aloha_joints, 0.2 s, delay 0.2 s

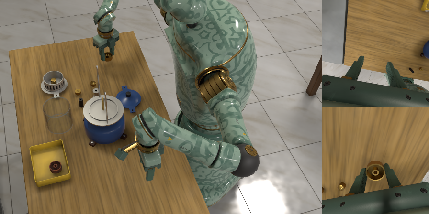R joints 121 75 -119 134 -125 91 -87, 399 -313 55, -1 0 -100, -88 -48 0, 42. L joints 155 82 -113 110 162 -144 87, 427 442 271, 0 -1 -100, 2 -100 1, 55. Torso joints 169. Base. Camera 636 1118 1361, -22 -62 -75, -96 28 5
[2.708, 1.436, -1.973, 1.912, 2.821, -2.506, 1.518, 0.50, 2.110, 1.306, -2.081, 2.330, -2.180, 1.584, -1.514, 0.38, 0.169, 0.000, 0.000, 0.000]

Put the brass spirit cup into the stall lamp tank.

[2.704, 1.437, -1.973, 1.913, 2.816, -2.501, 1.514, 0.50, 2.203, 1.065, -1.961, 2.383, -2.028, 1.667, -1.355, 0.29, 0.170, 0.000, 0.000, 0.000]
